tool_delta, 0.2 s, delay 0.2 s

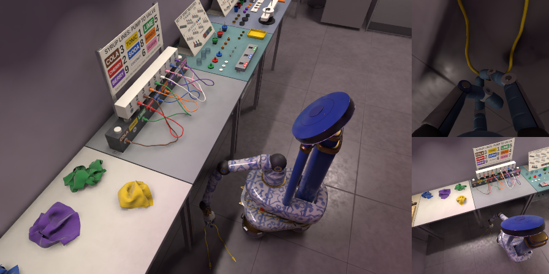R 16 2109 1039, 20 98 -6, -94 21 28, 13, tips 0 28 100, 8 2 144, -7 2 143. Base. Camera 2169, -1 74 67, 100 1 0

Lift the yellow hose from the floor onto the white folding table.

R559455482500500500487t500500502i493499496m507499496 B500500500
